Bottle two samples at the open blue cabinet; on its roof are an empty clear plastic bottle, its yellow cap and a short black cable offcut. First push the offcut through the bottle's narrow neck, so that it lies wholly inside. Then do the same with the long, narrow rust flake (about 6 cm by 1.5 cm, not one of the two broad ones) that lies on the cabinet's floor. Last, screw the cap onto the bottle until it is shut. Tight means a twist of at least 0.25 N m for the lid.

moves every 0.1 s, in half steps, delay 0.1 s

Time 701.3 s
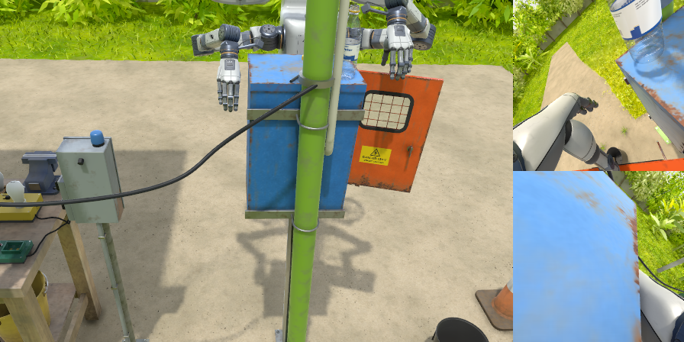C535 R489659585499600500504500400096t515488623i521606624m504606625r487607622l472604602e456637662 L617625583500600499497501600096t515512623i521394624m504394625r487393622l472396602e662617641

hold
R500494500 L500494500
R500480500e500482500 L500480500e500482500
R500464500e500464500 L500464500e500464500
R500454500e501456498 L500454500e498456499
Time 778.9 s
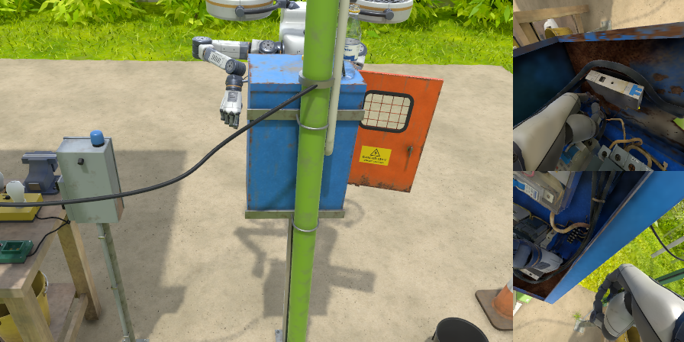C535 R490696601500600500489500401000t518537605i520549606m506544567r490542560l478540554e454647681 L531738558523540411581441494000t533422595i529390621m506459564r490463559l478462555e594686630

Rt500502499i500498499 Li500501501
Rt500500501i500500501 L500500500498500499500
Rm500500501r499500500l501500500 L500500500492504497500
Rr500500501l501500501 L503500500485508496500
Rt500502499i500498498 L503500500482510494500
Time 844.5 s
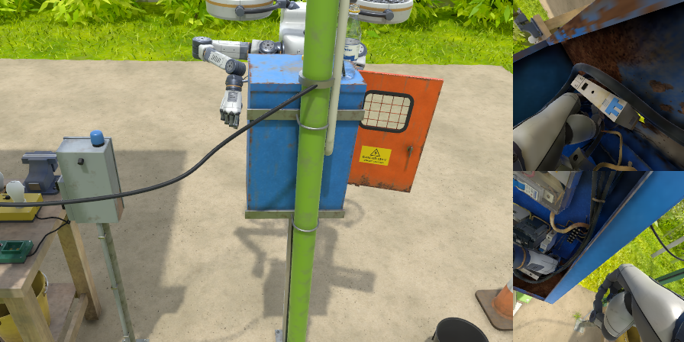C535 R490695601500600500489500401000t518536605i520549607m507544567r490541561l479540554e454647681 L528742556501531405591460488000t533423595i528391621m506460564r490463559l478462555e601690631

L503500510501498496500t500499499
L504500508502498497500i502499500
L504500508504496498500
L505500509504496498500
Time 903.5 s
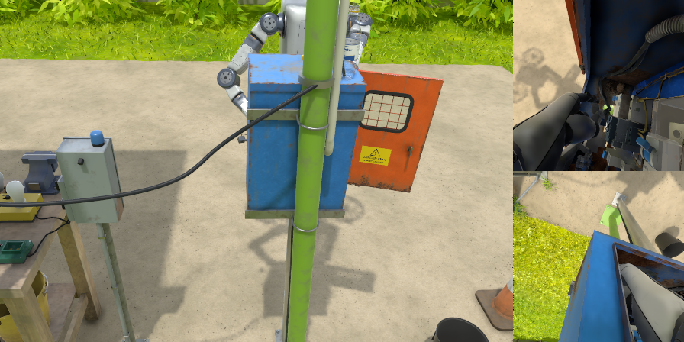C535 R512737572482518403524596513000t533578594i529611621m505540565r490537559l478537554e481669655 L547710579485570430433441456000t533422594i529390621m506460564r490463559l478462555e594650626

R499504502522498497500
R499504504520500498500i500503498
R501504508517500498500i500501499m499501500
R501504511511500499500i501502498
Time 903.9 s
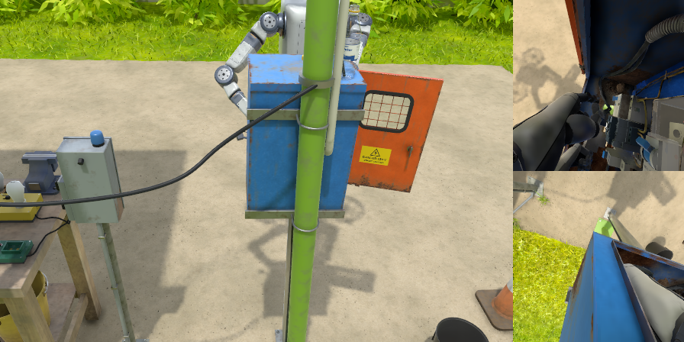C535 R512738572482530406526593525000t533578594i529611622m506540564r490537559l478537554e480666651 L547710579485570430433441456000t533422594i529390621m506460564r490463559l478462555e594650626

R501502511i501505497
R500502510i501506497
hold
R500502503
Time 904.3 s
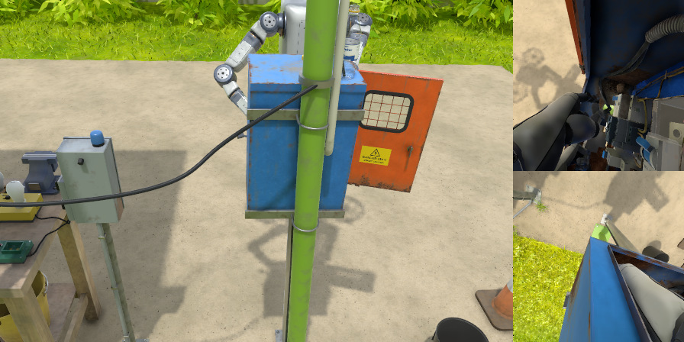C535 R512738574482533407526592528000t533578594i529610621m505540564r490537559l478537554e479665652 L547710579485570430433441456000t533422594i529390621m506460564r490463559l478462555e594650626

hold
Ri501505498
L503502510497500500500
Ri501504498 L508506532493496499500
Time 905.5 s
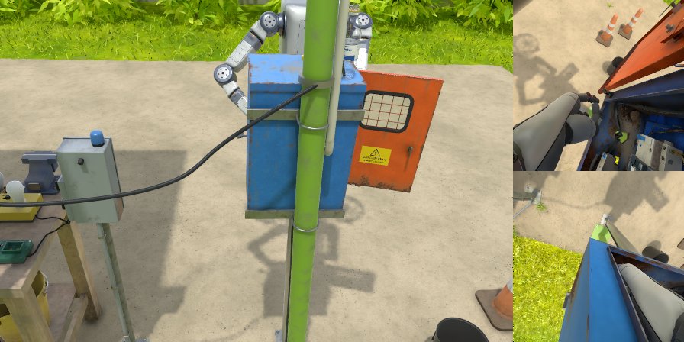C535 R512738574482533407526592528000t533578594i529610622m505540564r490537559l478537554e479665652 L565715609500553415438433458000t533422594i529390621m506460564r490463559l478462555e610667635

L547516560487488497500e518508506
L537514554490490497500e502492491
L527508537491492498500e494484485
Ri501505497 L513504515e495490491
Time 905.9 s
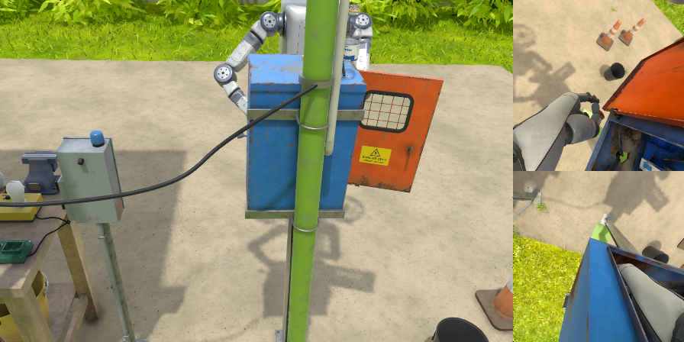C535 R512738574482533407526592528000t533578594i529610622m505540564r490537559l478537554e479665652 L574718620507545411440431460000t533422594i529390621m506460564r490463559l478462555e612666634

hold
L498500499
Ri501505498
Ri501504499
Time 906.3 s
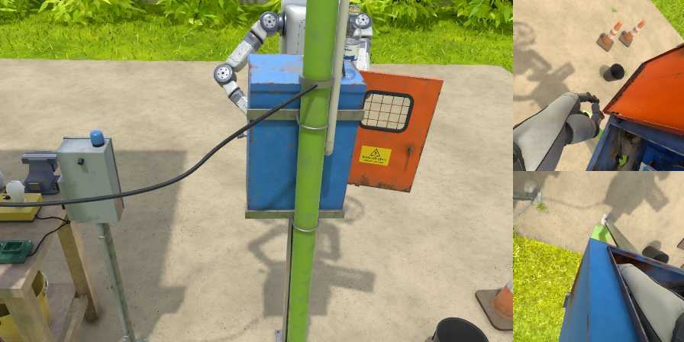C535 R512738574482533407526592528000t533578594i529610621m505540564r490537559l478537554e479665652 L574718620508545411440430460000t533422594i529390621m506460564r490463559l478462555e611666634

hold
R503502500502506507500
R507502501504514511500
R509502502505516514500
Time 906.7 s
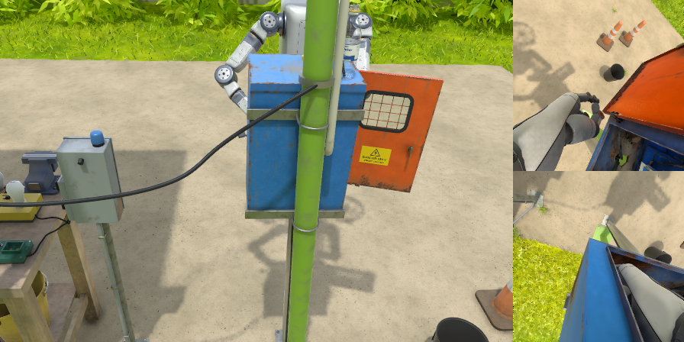C535 R513738574474534409523593528000t533578594i529609622m505540564r490537559l478537554e481667650 L574718620508545411440431460000t533422594i529390621m506460564r490463559l478462555e611666634

R509502502505516517500i501505498
R509504502506518515500
R507504501506518512500
R505504504507518508500
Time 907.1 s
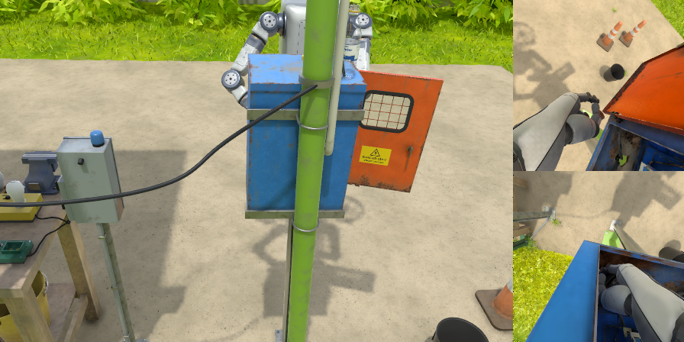C535 R514739574461533414517594529000t533578594i528608622m505540564r490537559l478537554e489670647 L574718620508545411440431460000t533422594i529390621m506460564r490463559l478462555e611666634

R501504506509518502500i502507497
R501504506513516500500
R500504503516514500500
R502504501511510499500i502509496
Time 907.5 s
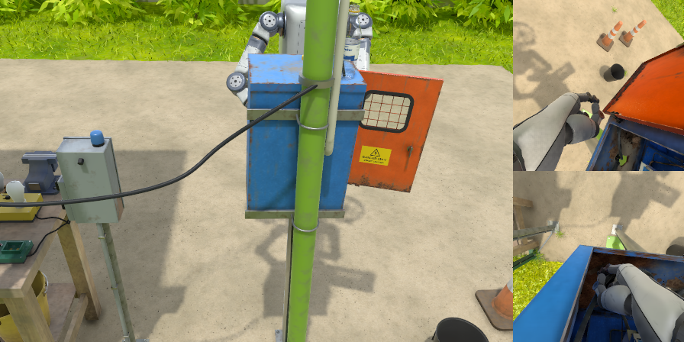C535 R513739575450540423520592534000t533578594i529608622m505540564r490537559l478537554e493671644 L574718620508545411440431460000t533422594i529390621m506460564r490463559l478462555e611666634

Ri502509496
hold
Ri502510496
Ri502510496
R505498504499494504500i502511496
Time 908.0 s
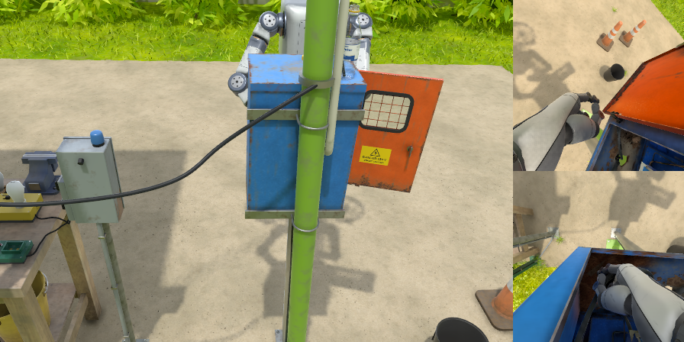C535 R513739575449540424521592535000t533578594i529608622m505540564r490537559l478537554e494671643 L574718620508545411440431460000t533422594i529390621m506460564r490463559l478462555e611666634

R508494506497486508500
R511492506495482509500i501509496
R509492505496480512500
R503496502502482514500
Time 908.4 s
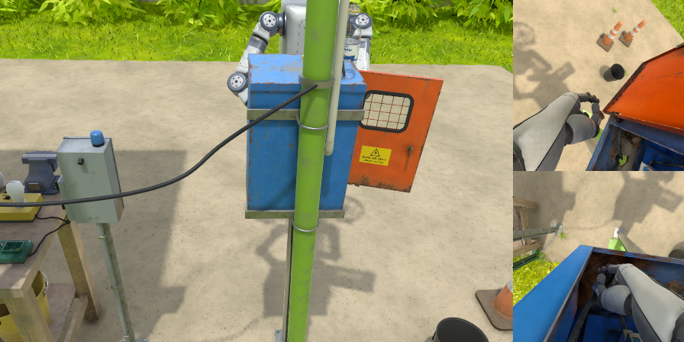C535 R515737576455535418512593534000t533578594i530615620m505540564r490537559l478537554e493670644 L574718620508545411440431460000t533422594i529390621m506460564r490463559l478462555e611666634

R494500501506488515500i500502499
R492502501506490515500i500501499
R489502504503492515500i500500499
R487500507493494509500i500499500
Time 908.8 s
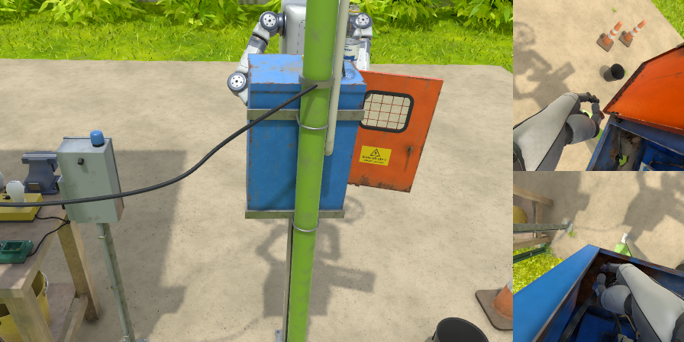C535 R514737577459533415496592538000t533578594i530617618m505540564r490537559l478537554e493670644 L574718620508545411440431460000t533422594i529390621m506460564r490463559l478462555e611666634

R486500512483498505500i499494503
R485500516479498504500i499493503
R488500516479498504500i499494503
R491504508487500500500
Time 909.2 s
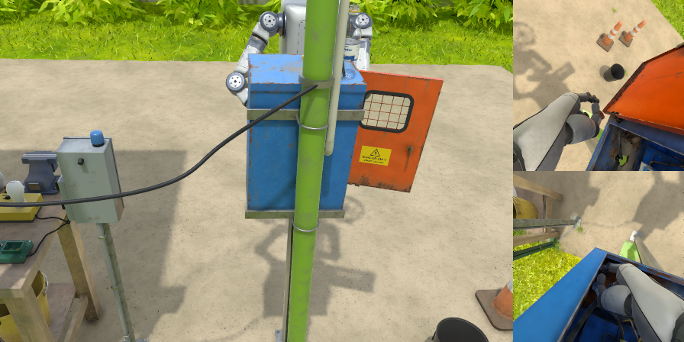C535 R511737579460521411492596526000t533578594i529612620m505540564r490537559l478537554e490671648 L574718620508545411440431460000t533422594i529390621m506460564r490463559l478462555e611666634

R494508501498502496500
R494508498502502494500
R497506498502502494500
R500504500499504492500
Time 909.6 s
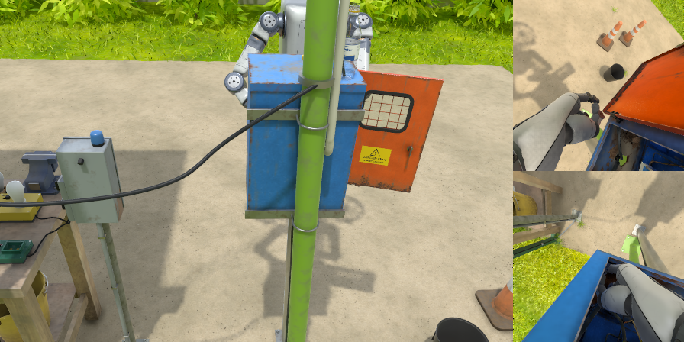C535 R510738579460520411495597524000t533578594i529609622m505540564r490537559l478537554e489671648 L574718620508545411440431460000t533422594i529390621m506460564r490463559l478462555e611666634

R502500501494508488500
R503500502493510487500i500503499
R503500502493510487500
R506500502495510491500
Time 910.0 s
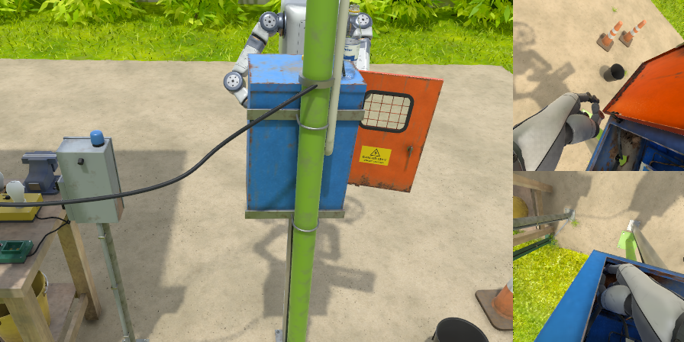C535 R510738580457520412505598520000t533578594i529608622m505540564r490537559l478537554e488672650 L574718620508545411440431460000t533422594i529390621m506460564r490463559l478462555e611666634

R510500500497512495500i500504498
R513500500498510496500
R510500500498508499500i500504498
R506500502500506500500
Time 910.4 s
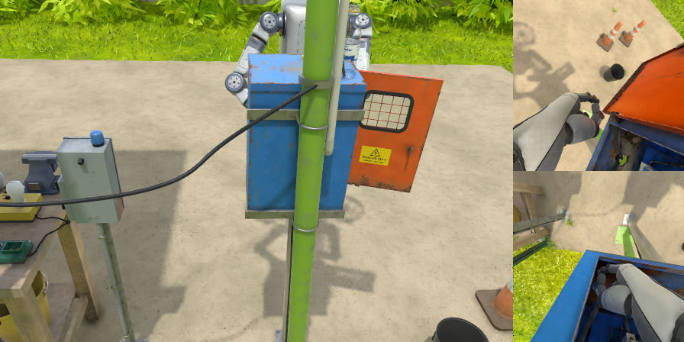C535 R512738580451520415510598517000t533578594i529609621m505540564r490537559l478537554e491673649 L574718620508545411440431460000t533422594i529390621m506460564r490463559l478462555e611666634

R502500501
hold
hold
R501496498503502500500i500502500
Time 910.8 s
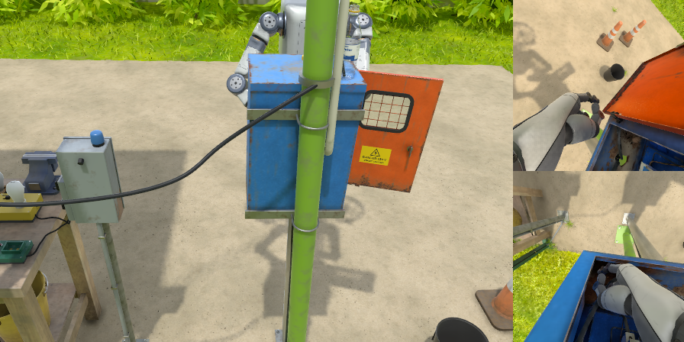C535 R512738580449520416510598517000t533578594i529610621m505540564r490537559l478537554e492673649 L574718620508545411440431460000t533422594i529390621m506460564r490463559l478462555e611666634

R503492500507504501500
R501490498510504500500
R501488496510506500500i500498500
R498486496510506500500
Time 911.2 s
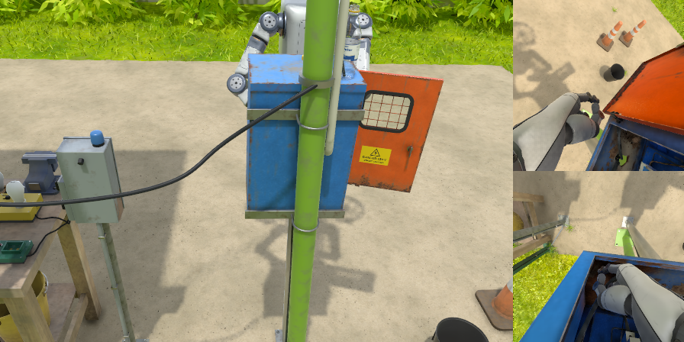C535 R512736580447524419511597522000t533578594i529612621m505540564r490537559l478537554e493673647 L574718620508545411440431460000t533422594i529390621m506460564r490463559l478462555e611666634

R495488496510504500500i500498500
R488492493509506502500
R482498491509508505500
R481502492506506505500
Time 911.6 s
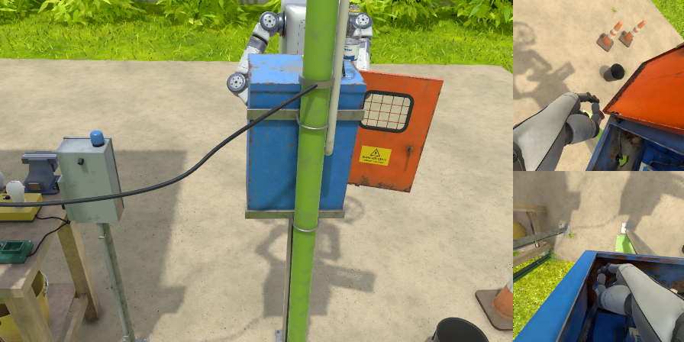C535 R511734579443529424511595528000t533578594i529610621m505540564r490537559l478537554e493671645 L574718620508545411440431460000t533422594i529390621m506460564r490463559l478462555e611666634

R481502495501502506500
R483502499495498506500
R486502502493496505500
hold
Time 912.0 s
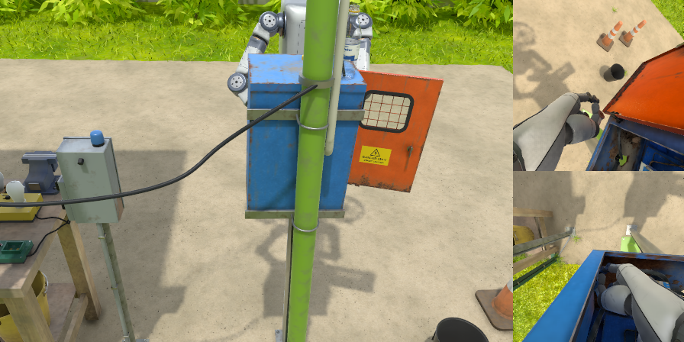C535 R507735578441527424507596528000t533578594i529610621m505540564r490537559l478537554e492671645 L574718620508545411440431460000t533422594i529390621m506460564r490463559l478462555e611666634

R497500500
hold
hold
R500506503493494502500
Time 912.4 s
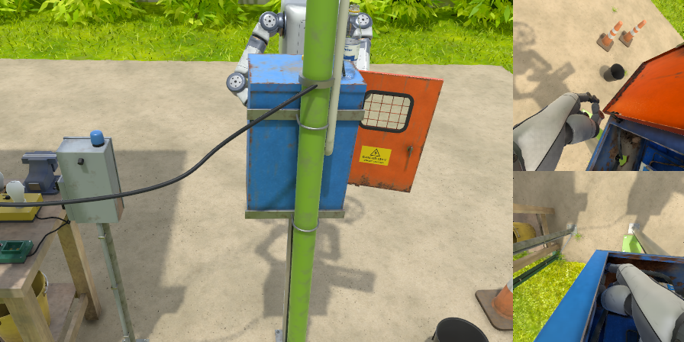C535 R506735578442525423506596526000t533578594i529610621m505540564r490537559l478537554e492671646 L574718620508545411440431460000t533422594i529390621m506460564r490463559l478462555e611666634

R499510507488488503500
R498512509489486501500
R498512506493486499500
R498510503497488498500
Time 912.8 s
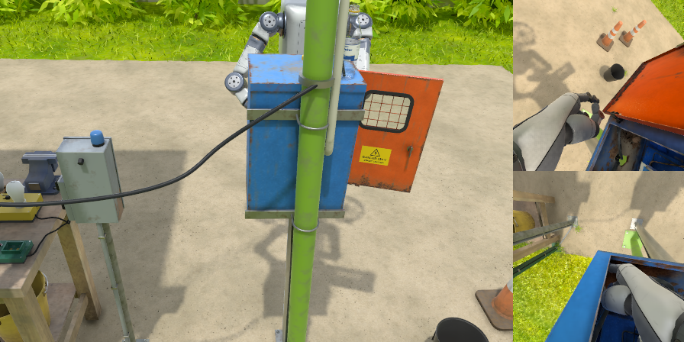C535 R506737580450519416503598520000t533578594i529610621m505540564r490537559l478537554e489672649 L574718620508545411440431460000t533422594i529390621m506460564r490463559l478462555e611666634

R497506500501490496500
R501502498501494493500
R504500498500496490500t499500500
R504500498500498490500
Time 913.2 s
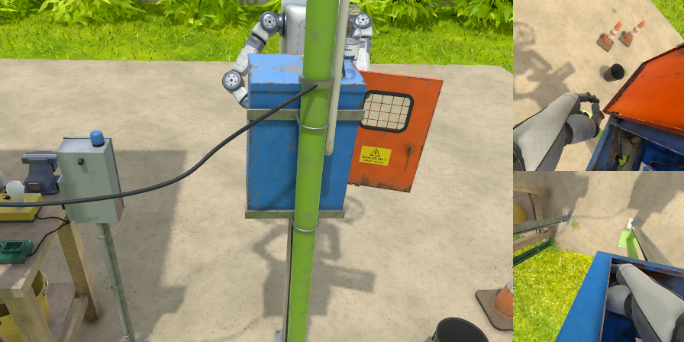C535 R507738579455522414508597521000t533578594i529610621m505540564r490537559l478537554e487671650 L574718620508545411440431460000t533422594i529390621m506460564r490463559l478462555e611666634

R506500499499500492500
R507498501496502492500
R509498502493506492500
R508500503493508492500
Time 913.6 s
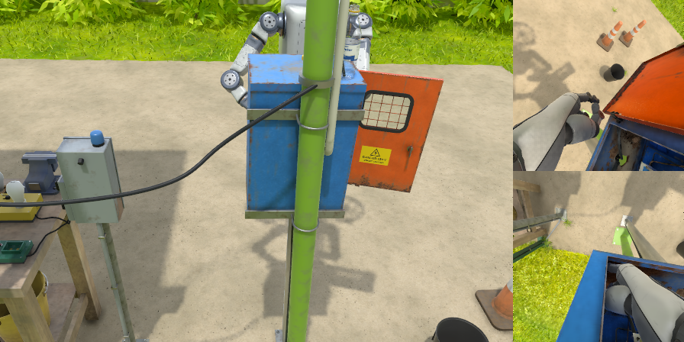C535 R508738580453522414515597517000t532578594i529610621m505540564r490537559l478537554e486671651 L574718620508545411440431460000t533422594i529390621m506460564r490463559l478462555e611666634

R509500505493506492500
R509500502492506494500
R509500502494506495500
R504500501495504496500
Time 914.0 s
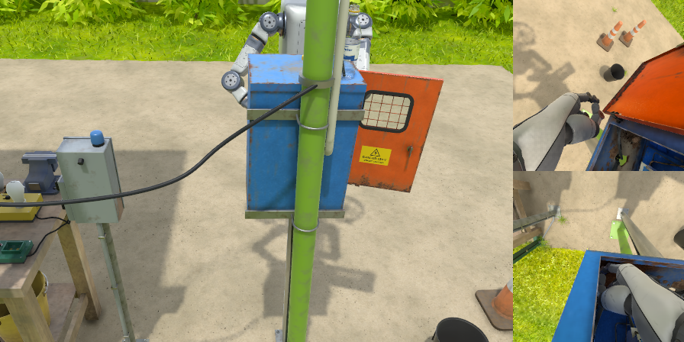C535 R510737580451520415520597511000t532578594i529610621m505540564r490537559l478537554e487672652 L574718620508545411440431460000t533422594i529390621m506460564r490463559l478462555e611666634

hold
hold
hold
hold
R499496504495506503500
